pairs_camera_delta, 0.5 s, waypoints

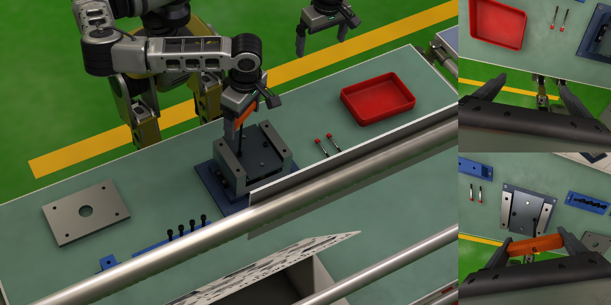R 28 -71 1574, -3 60 80, -56 65 -51, 89. L 227 -269 1768, -2 60 80, -88 36 -29, 110. Base. Camera 2374, 2 -60 -80

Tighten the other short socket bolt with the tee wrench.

R: position x=-1 y=-1 z=+0 rotation rx=+1.6 ry=-40.9 rz=-54.5 grip=-10 | L: position x=+0 y=+0 z=+0 grip=+1
